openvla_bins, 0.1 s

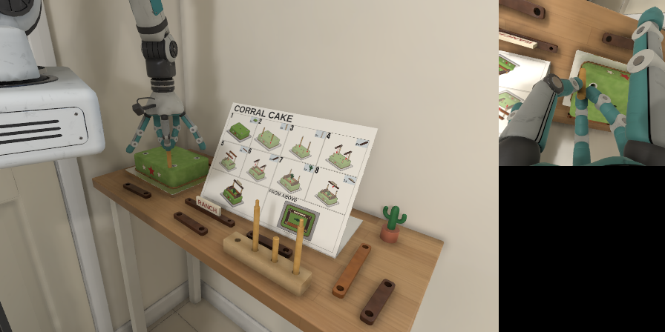R -229 -60 833, -2 92 39, -22 -38 90, 8, tips 0 -12 146, 97 -31 142, 7 9 147, -7 9 147, -94 -31 143. Base. Camera 1257, 3 -92 -39

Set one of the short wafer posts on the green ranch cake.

114 120 143 128 129 129 0 128 128 128 128 128 128 128 128 128 128 128 128 128 128 128 128 128 128
